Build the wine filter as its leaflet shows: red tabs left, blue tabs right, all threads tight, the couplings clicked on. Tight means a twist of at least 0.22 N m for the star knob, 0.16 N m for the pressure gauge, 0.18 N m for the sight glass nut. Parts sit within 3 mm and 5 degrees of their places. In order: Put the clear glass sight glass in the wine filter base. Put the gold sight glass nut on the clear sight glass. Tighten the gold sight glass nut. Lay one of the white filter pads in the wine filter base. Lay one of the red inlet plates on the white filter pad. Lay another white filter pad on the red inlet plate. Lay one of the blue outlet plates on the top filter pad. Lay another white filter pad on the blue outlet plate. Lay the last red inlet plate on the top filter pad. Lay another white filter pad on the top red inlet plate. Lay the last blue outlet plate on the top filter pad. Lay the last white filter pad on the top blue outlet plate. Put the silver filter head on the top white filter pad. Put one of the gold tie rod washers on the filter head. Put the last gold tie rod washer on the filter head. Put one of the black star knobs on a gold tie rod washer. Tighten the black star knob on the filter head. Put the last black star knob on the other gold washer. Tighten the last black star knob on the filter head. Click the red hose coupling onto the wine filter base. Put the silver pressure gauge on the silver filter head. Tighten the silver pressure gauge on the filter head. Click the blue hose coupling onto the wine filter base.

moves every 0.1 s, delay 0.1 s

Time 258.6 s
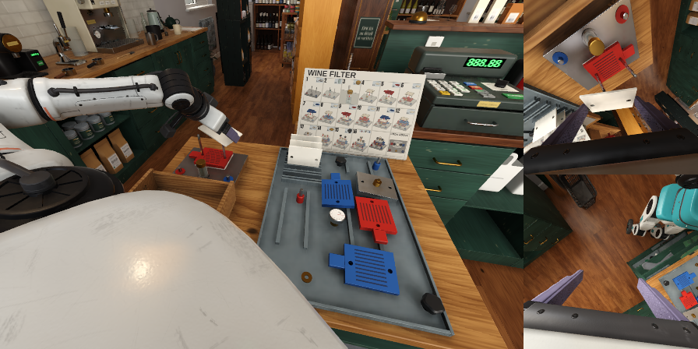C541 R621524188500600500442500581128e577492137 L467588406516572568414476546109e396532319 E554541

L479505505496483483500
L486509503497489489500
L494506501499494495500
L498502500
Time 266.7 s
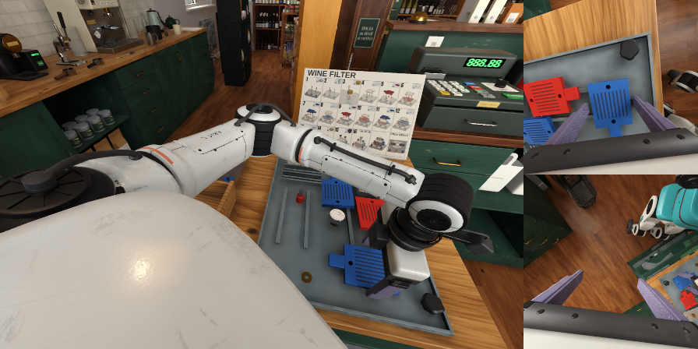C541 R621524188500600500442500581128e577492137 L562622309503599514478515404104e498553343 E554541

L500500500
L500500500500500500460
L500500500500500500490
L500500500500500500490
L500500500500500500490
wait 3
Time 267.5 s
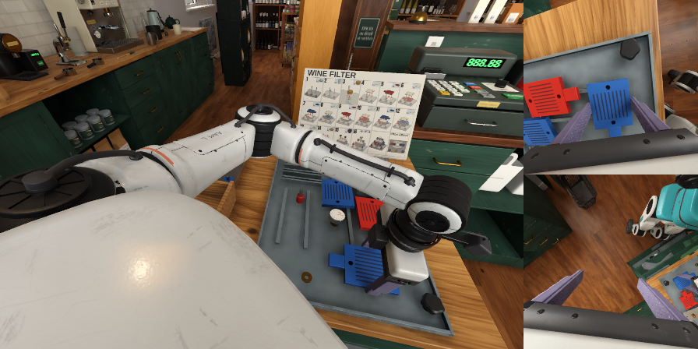C541 R621524188500600500442500581128e577491137 L562622309503599515478515404089e498553343 E554541

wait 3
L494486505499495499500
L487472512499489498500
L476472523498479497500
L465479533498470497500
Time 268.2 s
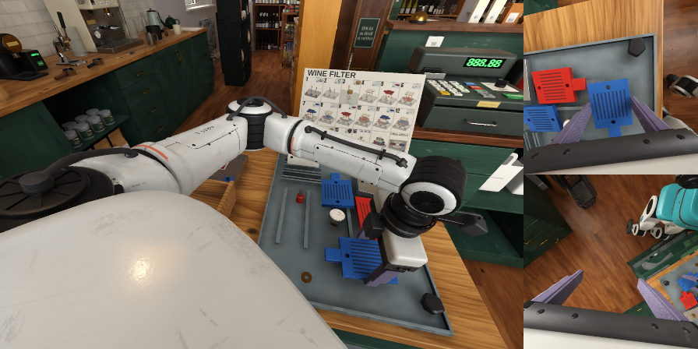C541 R621524188500600500442500581128e577492137 L558615313504599514489514402090e495551345 E554541

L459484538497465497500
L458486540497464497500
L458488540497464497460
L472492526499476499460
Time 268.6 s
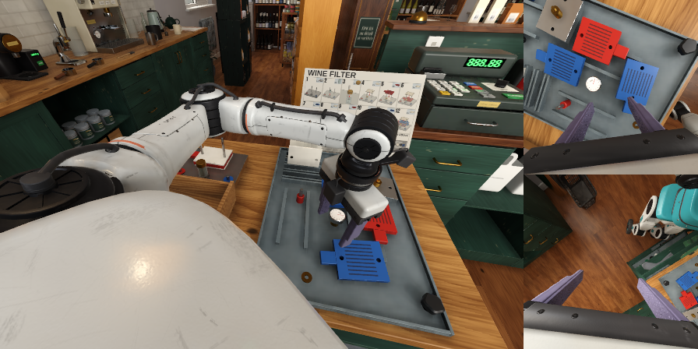C542 R621524188500600500442500581128e577492137 L540608330503599511541509409079e473548353 E554541

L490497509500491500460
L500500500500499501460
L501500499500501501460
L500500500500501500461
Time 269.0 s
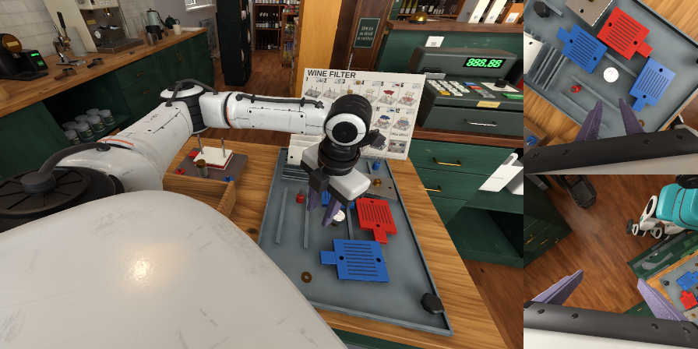C541 R621524188500600500442500581128e577492137 L535606334502599510554507416039e464547354 E554541

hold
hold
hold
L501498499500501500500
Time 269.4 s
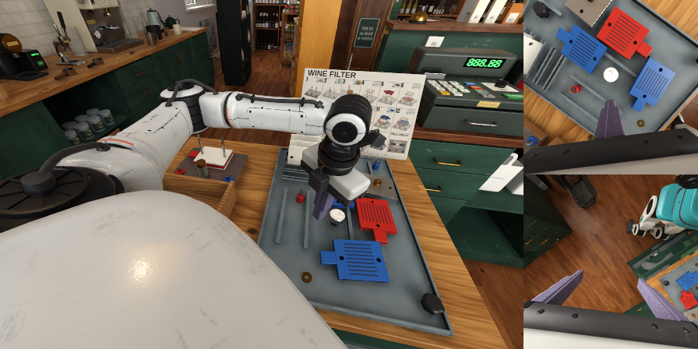C541 R621524188500600500442500581128e577491137 L535606334503599510554507416000e464547354 E554541

L506490493501505501500
L514484486502511502540
L525493475503520503540
L534507466504527504540
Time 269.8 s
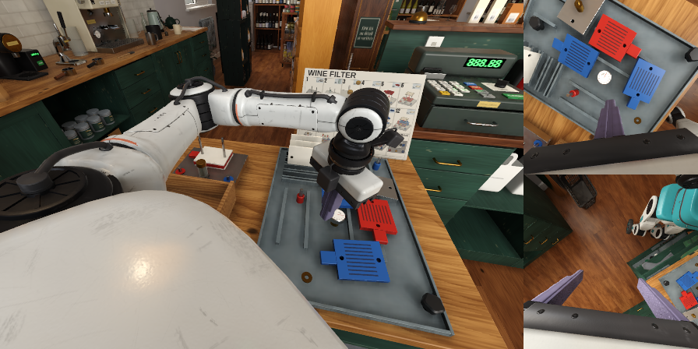C542 R621524188500600500442500581128e577491137 L540602330502599512543510410000e469546353 E554541

L536514464504529505540
L532515467503526505540
L524512474503520503540
L517509481502514502540
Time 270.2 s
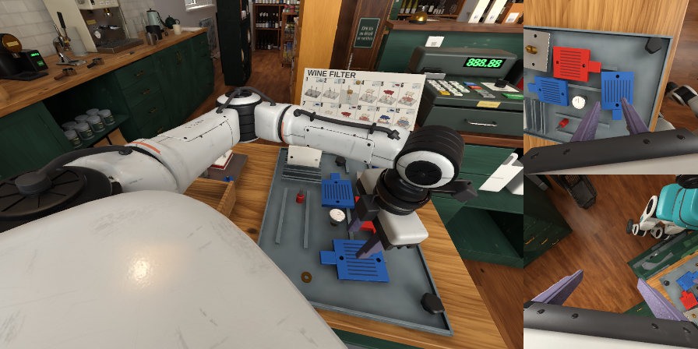C541 R621524188500600500442500581128e577491137 L554608315500599517504517401058e490548348 E554541

L509505490501508501535
hold
hold
hold
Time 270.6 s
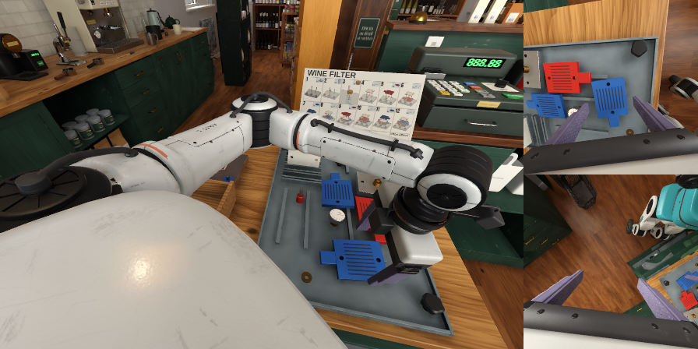C541 R621524188500600500442500581128e577491137 L557610311501598519493519402104e497549344 E554541

hold
L500511503499500499500
L499522505
L499525506
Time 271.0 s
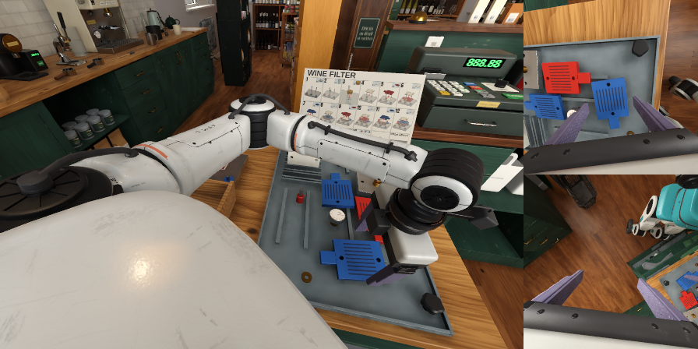C541 R621524188500600500442500581128e577492137 L557613312502598518494518402104e496550345 E554541

L501522504500500499500
L501516503
L500510501500500500460
L500505501500500500460
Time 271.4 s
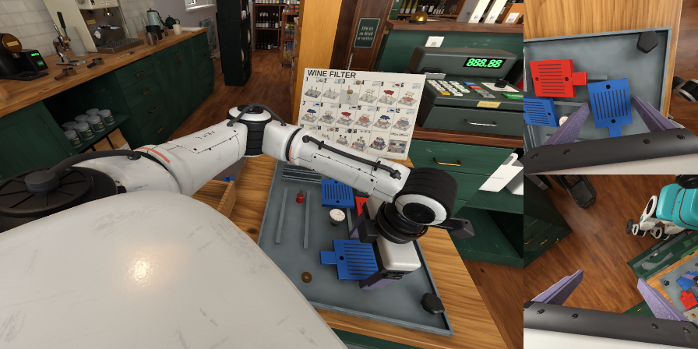C541 R621524188500600500442500581128e577492137 L557621314502598518494518402104e494554345 E554541

L500502500500500500460
hold
L500500500500500500460
L500500500500500500490
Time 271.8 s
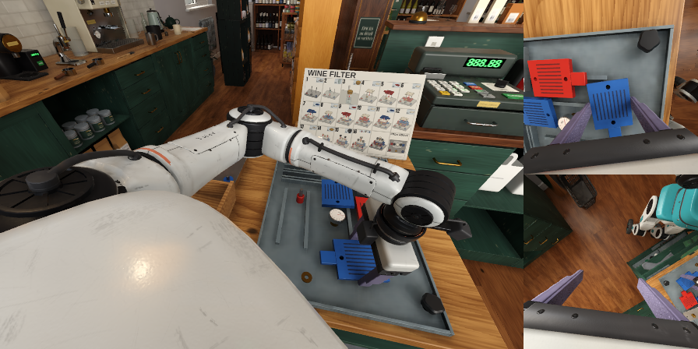C541 R621524188500600500442500581128e577492137 L557622314502598518494518402089e494555345 E554541

L500500500500500500490
L500500500500500500490
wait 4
L494485506499495499500
L486472513499488498500
L474471525498478496500e466485516
L463478534498469495500
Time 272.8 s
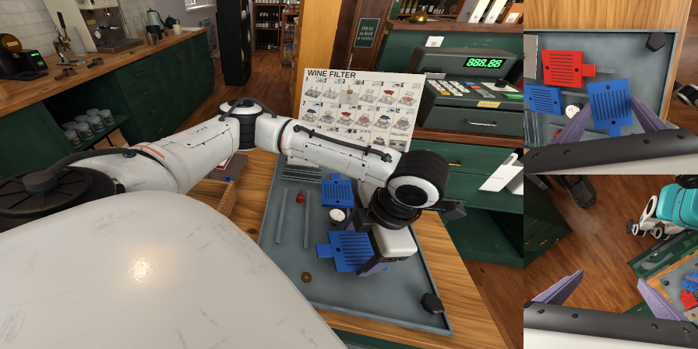C541 R621524188500600500442500581128e577491137 L553614318503599517507516402089e490552347 E554541

L457483540497464495500
L456485541497462496500
L455485542497462497500
L455485542497462497500
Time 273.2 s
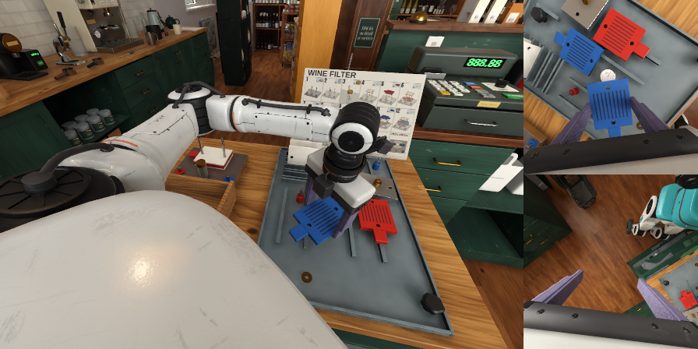C542 R621524188500600500442500581128e577492137 L535607335502599513558510419089e467548353 E554541

L455485542497462496500
L456485542498462497500
L456485541498462497500
L456485541498462498500
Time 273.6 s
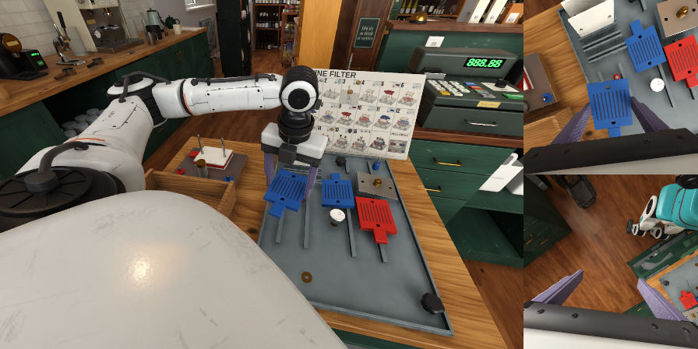C542 R621524188500600500442500581128e577492137 L515600353501600510593502464089e443544352 E554541

L455485542498462498500
L456486542498462498500
L455486542498462498500
L455485542498462499500
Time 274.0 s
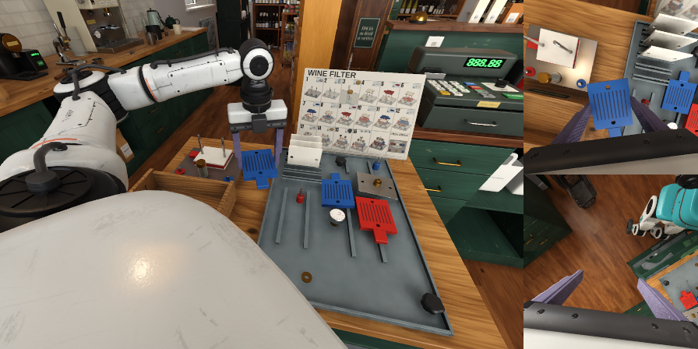C542 R621524188500600500442500581128e577492137 L496594372501600506598498522089e426539346 E554541

L455485541498462499500
L456485541499462499500
L456485542499462500500
L457486541498462500500
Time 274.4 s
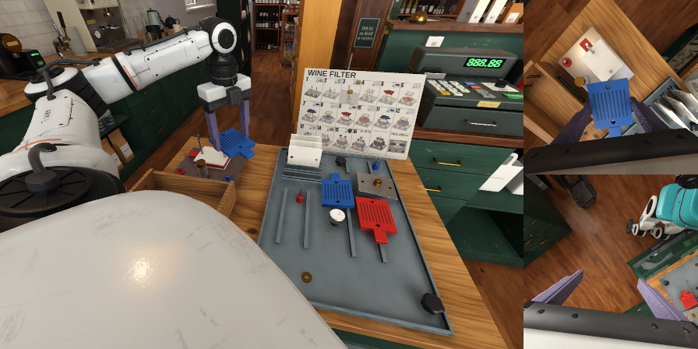C542 R621524188500600500442500581128e577492137 L476588390500600503569498572089e419537342 E554541

L460493538498465501500
L466501533499470501500
L478511521500481501500
L491518510501492501500
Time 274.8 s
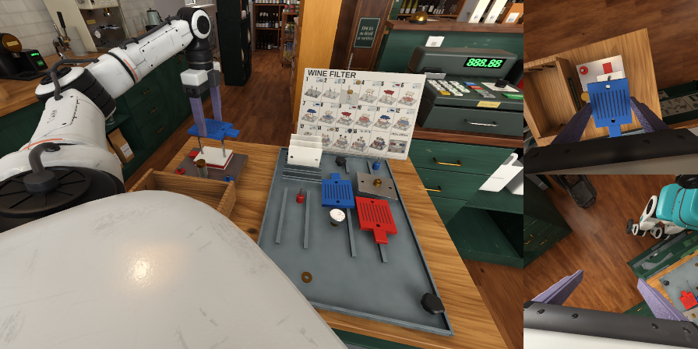C542 R621524188500600500442500581128e577492137 L460586405500600499527501596089e422538344 E554541

L497513504
hold
L501500500
L501500500500500500500
hold
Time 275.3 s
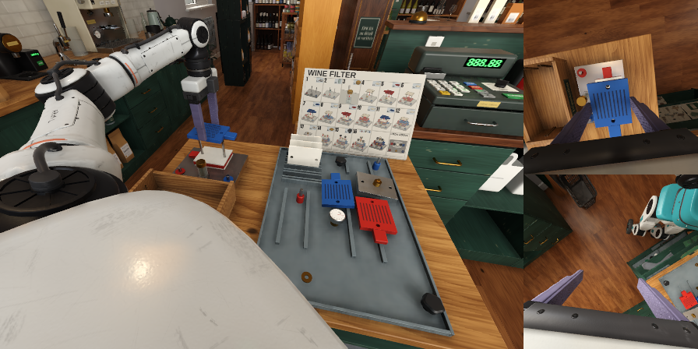C542 R621524188500600500442500581128e577491137 L459590407499600500524501597089e422538343 E554541

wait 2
L501502499500500499500
L501504498501500497500
L500504498
L499504499500500499500
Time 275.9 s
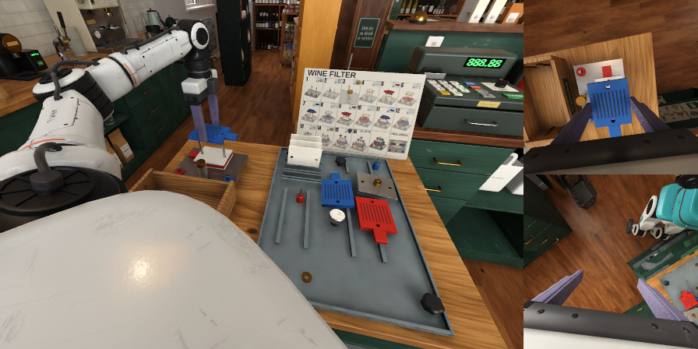C542 R621524188500600500442500581128e577491137 L459591406501600500523500597089e420538343 E554541

L500504500
L500504500
hold
L500500500
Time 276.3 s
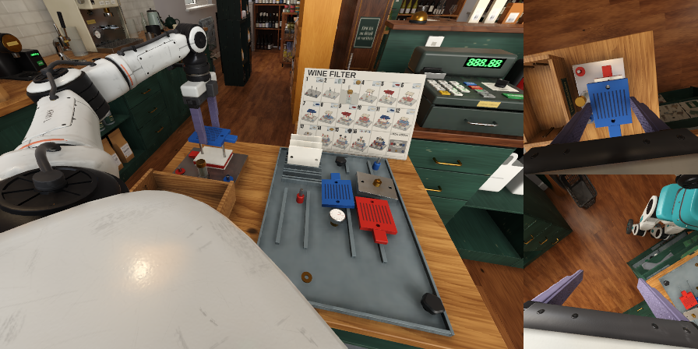C542 R621524188500600500442500581128e577491137 L459593406502600500523500597089e420538342 E554541

hold
hold
L500515500
L500531499
L500536499
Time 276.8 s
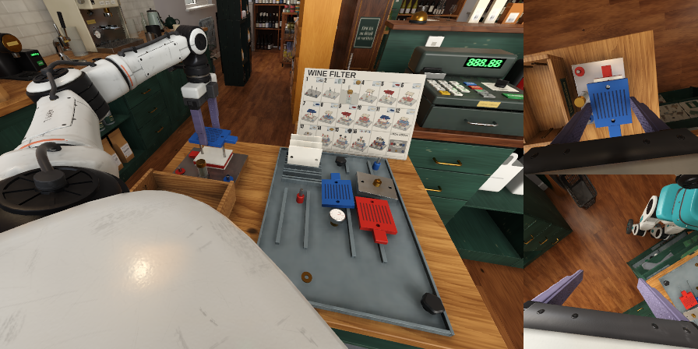C541 R621524188500600500442500581128e577491137 L459596406502600500523500597089e419538342 E554541

L501533500
L501524500
L501516500500500500510
L501507499500500500509
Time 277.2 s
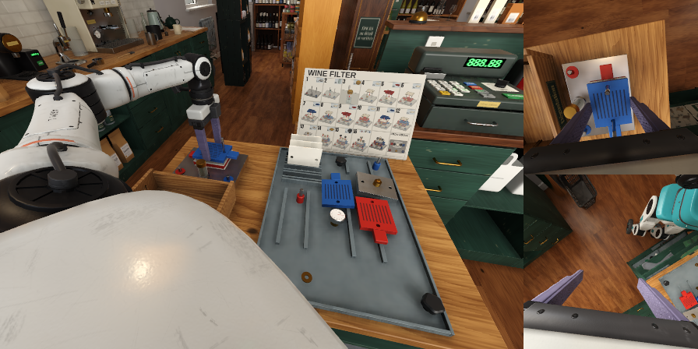C542 R621524188500600500442500581128e577491137 L459610406502600500523500597089e419538342 E554541

L501502499
hold
L500502500
hold
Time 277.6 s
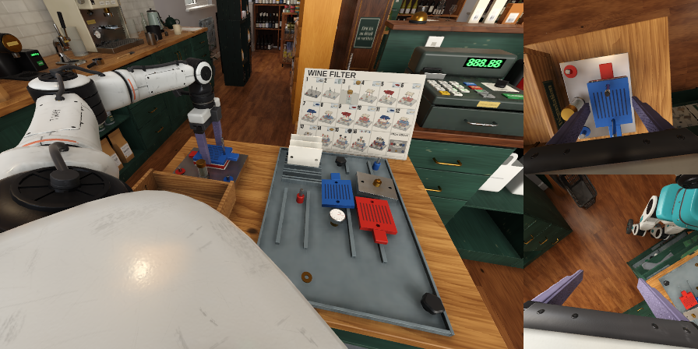C542 R621524188500600500442500581128e577492137 L459612406502600500523500597098e419538342 E554541

hold
hold
hold
L502482500501502500500
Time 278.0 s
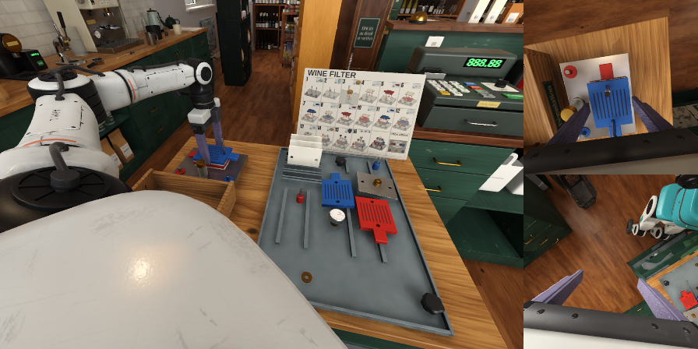C542 R621524188500600500442500581128e577491137 L459612406502600500523500597098e419538342 E554541

L507467499502505500500
L524471496507514500500
L543483493513524500530
L554494492517530501500
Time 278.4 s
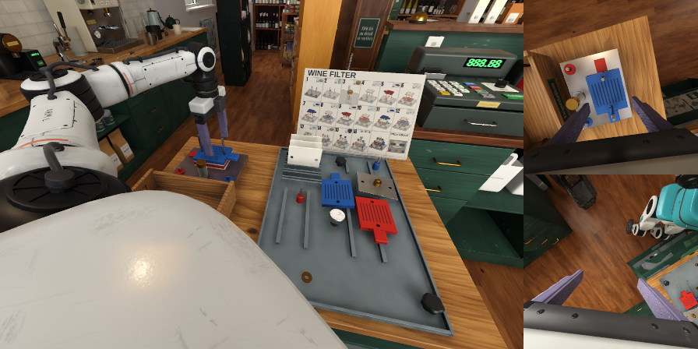C541 R621524188500600500442500581128e577491137 L466602405502600508538492592098e418537341 E554541

L557500491518532503500
L559503490518533505500
L560503490518532506500
L559503491519531508500
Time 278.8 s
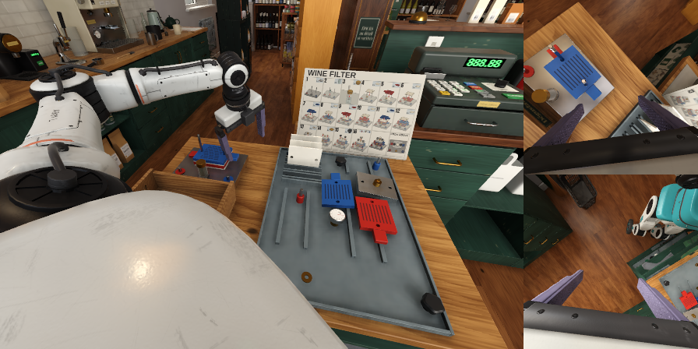C541 R621524188500600500442500581128e577491137 L491601401506594532577475559128e420538342 E554541

L558502491520530511500
L558502490520529513500
L558502490520528514500e541517514
L554503491519525514500e543517511
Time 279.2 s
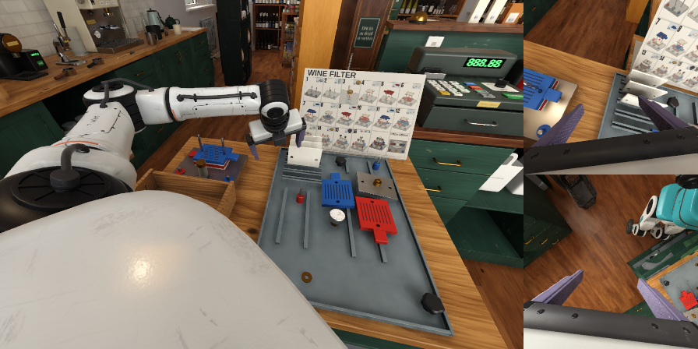C541 R621524188500600500442500581128e577491137 L517602396511583555597480511128e433545349 E554541

L547505492517520514500e541516508
L532511494512514510500e530513504
L518513497508508505500e517509501
L507510499503503502500
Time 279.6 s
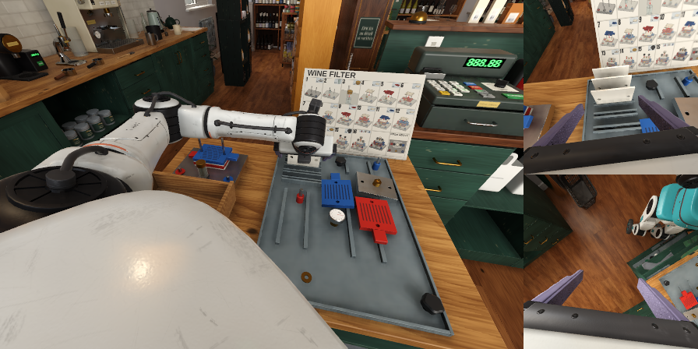C541 R621525188500600500442500581128e577491137 L534606393513571569598499482128e449552352 E554541

hold
hold
hold
hold
L502507508
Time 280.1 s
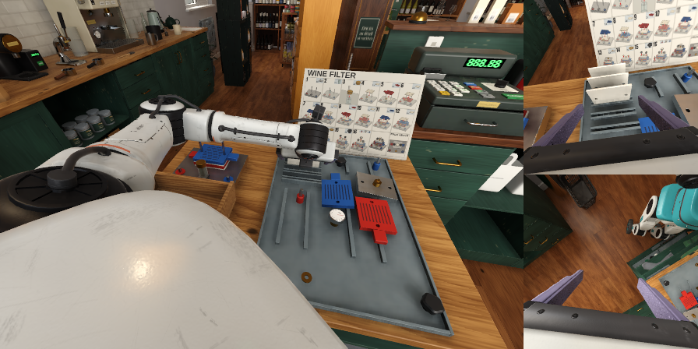C541 R621525188500600500442500581128e577492137 L535607393514570570598500481128e451553352 E554541

L503514515
L503516516
L503513513501501500500
L502509509
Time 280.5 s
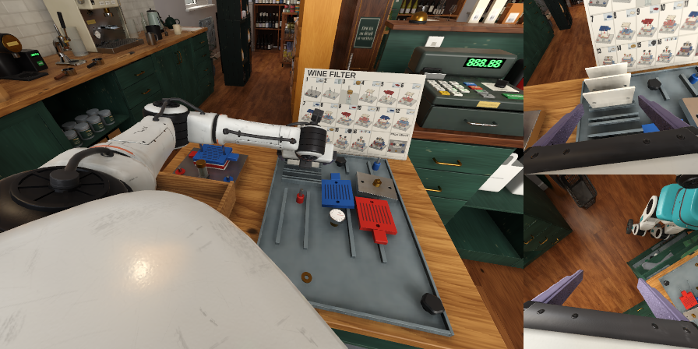C542 R621525188500600500442500581128e577492137 L537613399514570570598500481128e453555352 E554541

L501506505500500500460
L500503503500500500460
L500501501500500500460
hold
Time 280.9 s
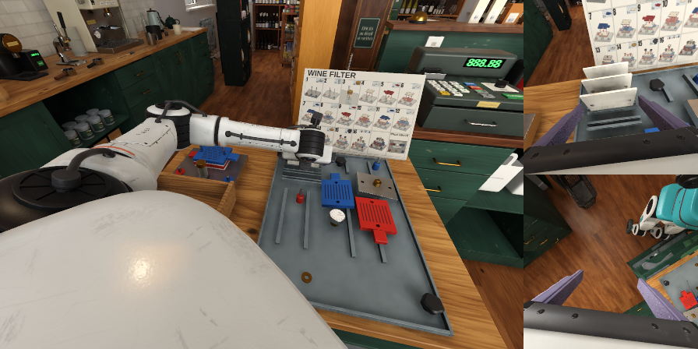C542 R621525188500600500442500581128e577492137 L537615401514570570598500480118e453556352 E554541

L500500500500500500460
L500500500500500500490
L500500500500500500490
L500500500500500500490
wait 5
L500482499
L498464500500499499500
L488458501498491491500
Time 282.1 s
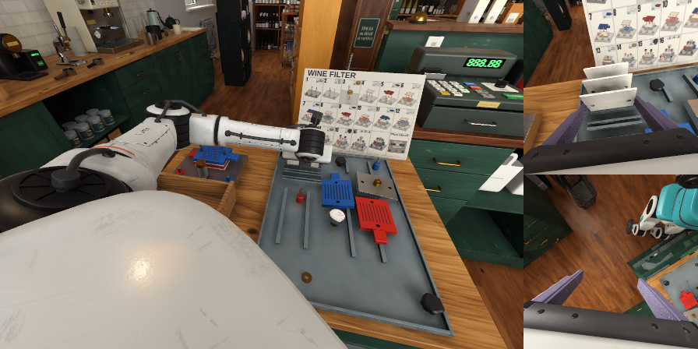C542 R621525188500600500442500581128e577492137 L537612401514570570598500480109e453555352 E554541

L477464502496482482500
L469475503495475475500
L465486504494472472500
L464492504494471472500
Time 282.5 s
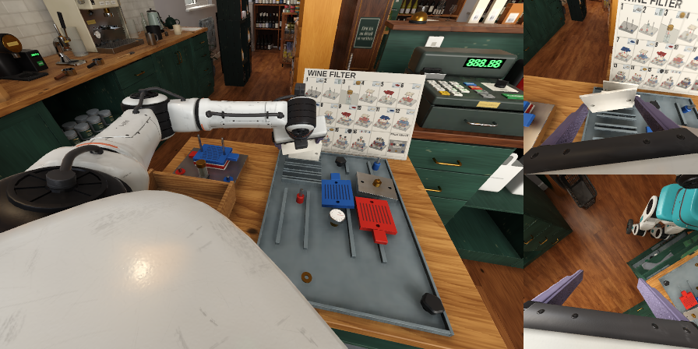C541 R621525188500600500442500581128e577492137 L528597402515570570597476504109e443550351 E554541

L464495503494471472500
L464496503494471471500
L464495503493471471500
L464495503493471471500
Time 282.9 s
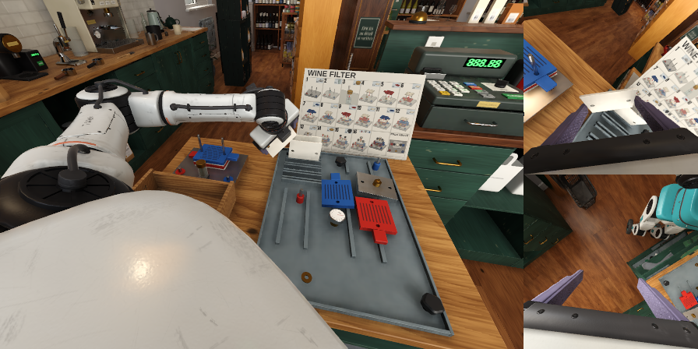C542 R621525188500600500442500581128e577492137 L513594403515570570567441545109e428544347 E554541

L464495503493471471500
L464495503493471471500
L463495503493471471500e471481477
L463496503493471472500e473485476
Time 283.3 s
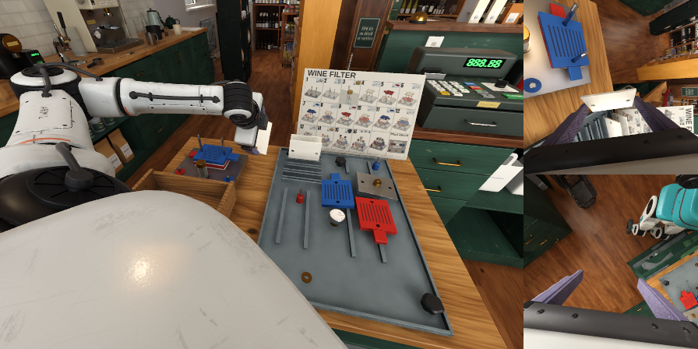C542 R621525188500600500442500581128e577492137 L497592404515570569511429570109e414535339 E554541

L464495504493471472500e476488476
L464496503493471471500
L464495503494471471500
L464495503494471472500
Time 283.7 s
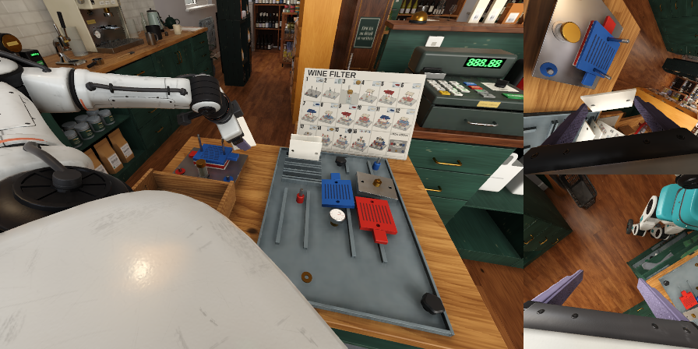C542 R621524188500600500442500581128e577491137 L481590406516571569451445568109e403528328 E554541

L465496503493471472500
L466497503493473473500
L470499503495476477500
L478505502496483483500
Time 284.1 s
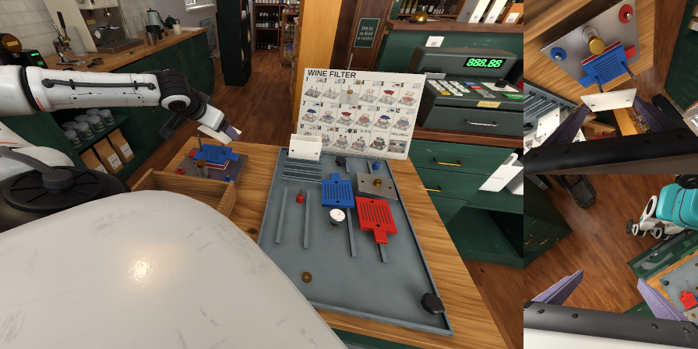C542 R621524188500600500442500581128e577491137 L466588407516571569411481541109e396526316 E554541

L487509501497489489500
L493507501499494495500
L498502500
hold
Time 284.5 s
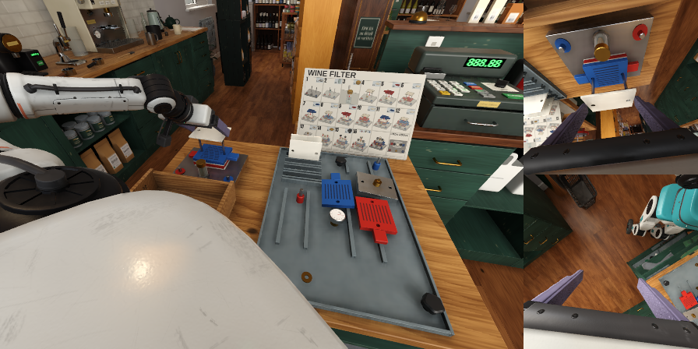C542 R621524188500600500442500581128e577491137 L459590408516571569403500524109e393527312 E554541

hold
hold
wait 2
L500503500501500499500
L500505499502500499500
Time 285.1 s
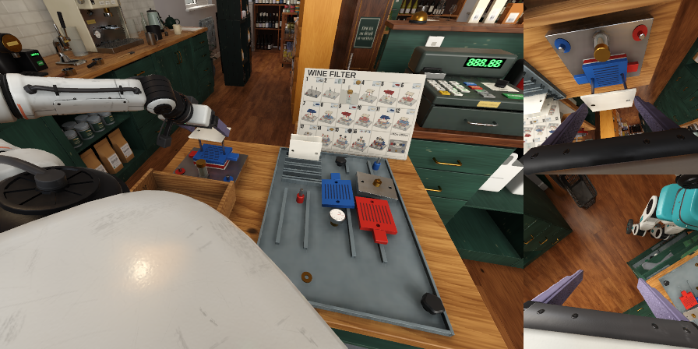C542 R621524188500600500442500581128e577491137 L459590408516571569403499523109e393527312 E554541

L499506499502500499500
L499505500
L500505500
L500507500
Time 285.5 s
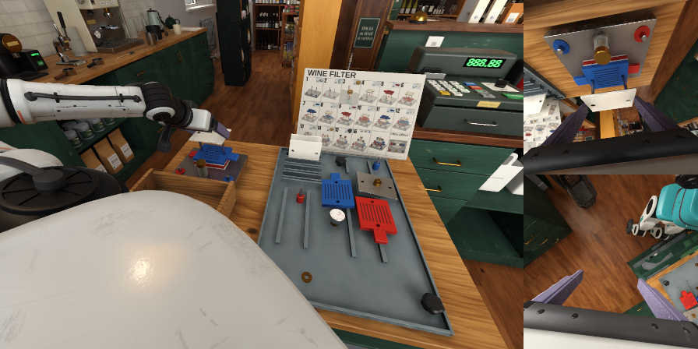C541 R621524188500600500442500581128e577491137 L459592408517568571403500524109e393527312 E554541

hold
hold
L499505499e499502499
L499503498e499503499
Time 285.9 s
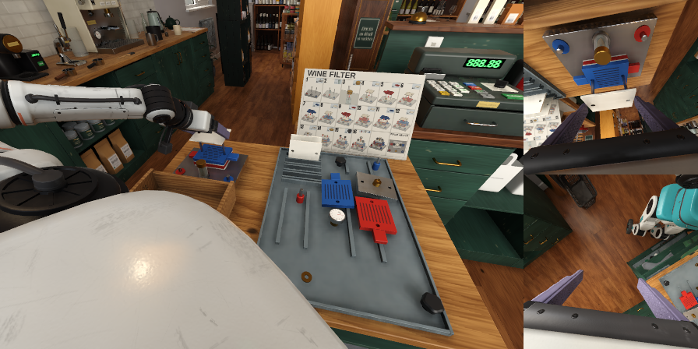C541 R621525188500600500442500581128e577492137 L459592408517568572403500523109e393528312 E554541

L499502498
hold
L500505499
L500507500
